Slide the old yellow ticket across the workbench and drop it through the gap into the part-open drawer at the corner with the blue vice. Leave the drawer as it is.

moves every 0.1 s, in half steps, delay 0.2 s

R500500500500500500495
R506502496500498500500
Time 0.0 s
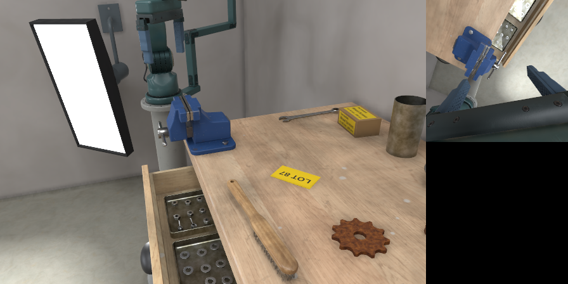C526 R469542457500600500447500415110

R518506493500496500479
R541516482502492500500
R566526470502486500460
R587534459500482498500
R599540454500482498460
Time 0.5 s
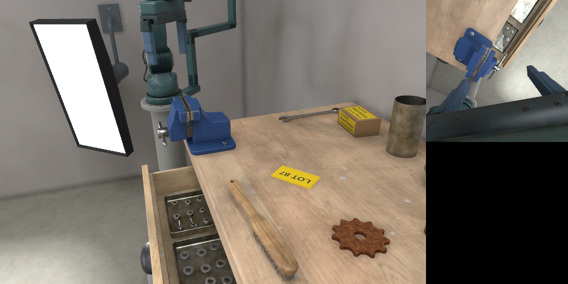C526 R474544455500600500450500413110

R605544452500482498500
R607548450500482498460
R605548452500482498461
R605552452500482498460
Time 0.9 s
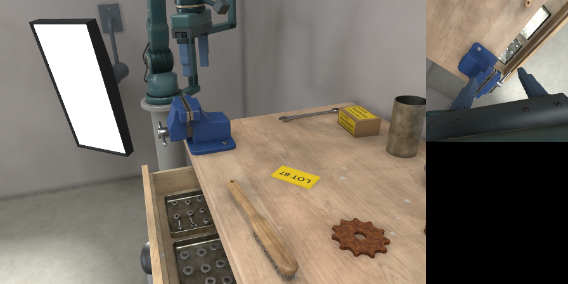C526 R491551448500600501460501408070

R605554454500482498460
R603558454500482498461
R601562454500482498500
R597566454500482498500
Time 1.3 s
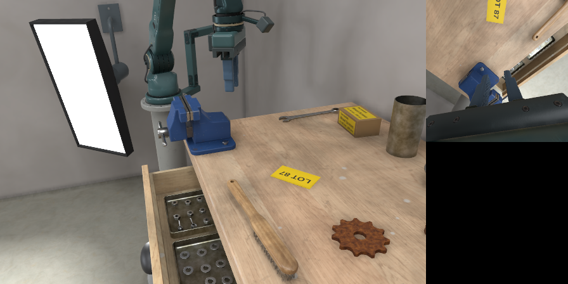C526 R510560439501600501471502404020

R595570456500482498500
R591576457500482500500
R585582461500482500500
R580588465500482498500
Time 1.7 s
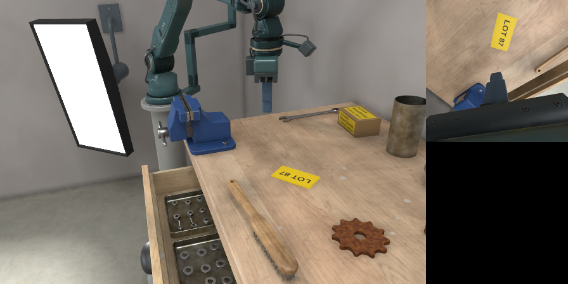C526 R532574430501600502484502401000

R566586468500482498500
R552580475500482498500
R535566484500484500500
R521546491500488500500
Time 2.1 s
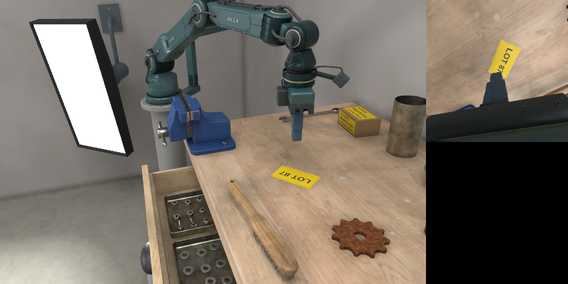C526 R545588424501600503494503400000

R510524495500492500500
R504510496
hold
hold
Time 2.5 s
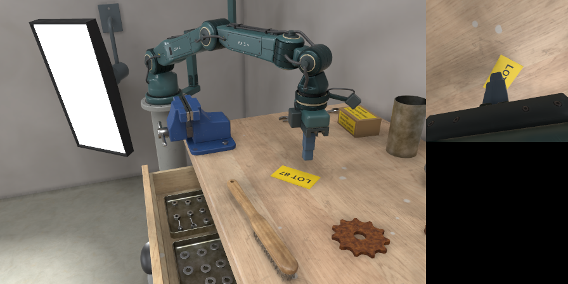C526 R550598422501600503503503400000

R500502500
R502512498
R504528496
R504546494
R504554496
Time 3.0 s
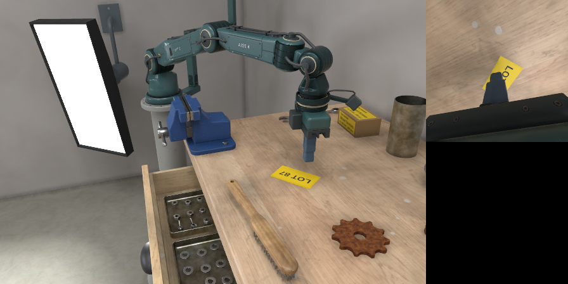C526 R550600422501600503504503400000

R502550498
R500538500
R494520500
R488516499502500500500
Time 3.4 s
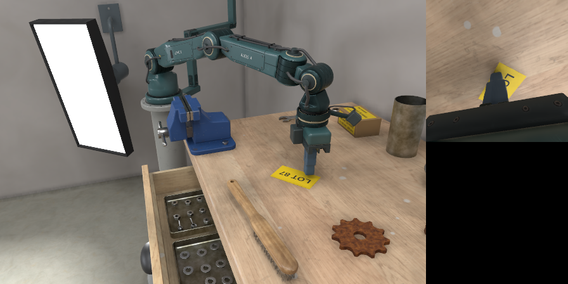C526 R551608421501600503504503400000

R476516501504502502500
R464516502506502504500
R456516505
R452516505
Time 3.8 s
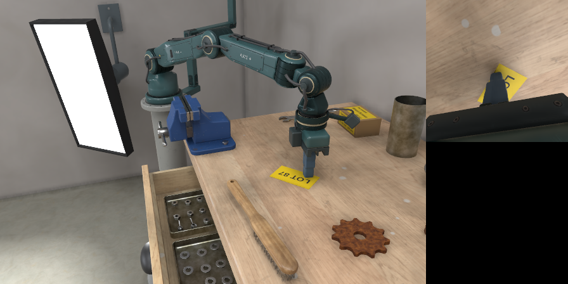C526 R550609421501600503504503400000

R450516505
R448516505
R447516507
R445516507
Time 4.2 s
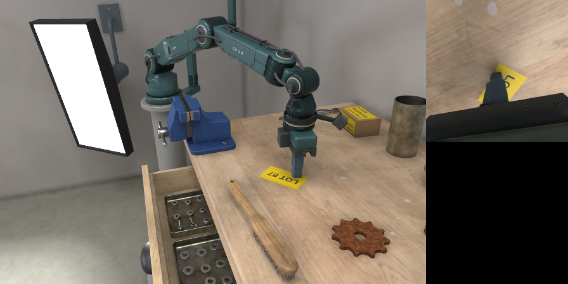C526 R542609421501600504504504400000

R445516507
R443516507
R442516506
R442516506
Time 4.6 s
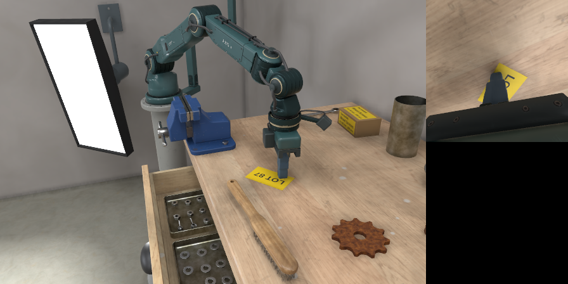C526 R534609422501600504504504400000

R443514507
R442514506
R445514507
R443514507
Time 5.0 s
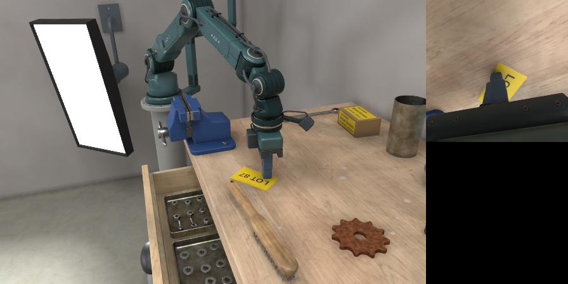C526 R524609422501600504504504400000

R443514507
R443514509
R443514507
R443514507
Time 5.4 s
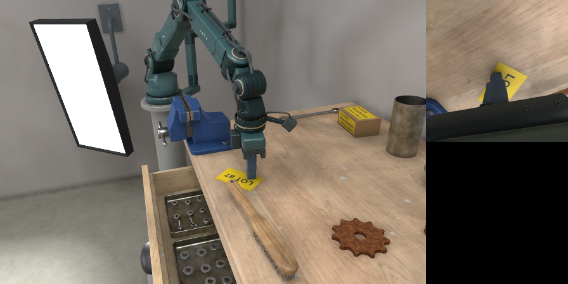C526 R516609422500600504504504400000

R442514506
R443514507
R443514509
R443514509
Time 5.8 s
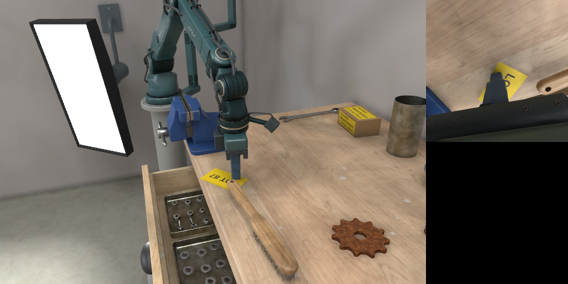C526 R507609423500600504504504400000

R445514509
R443514507
R445514507
R447512507
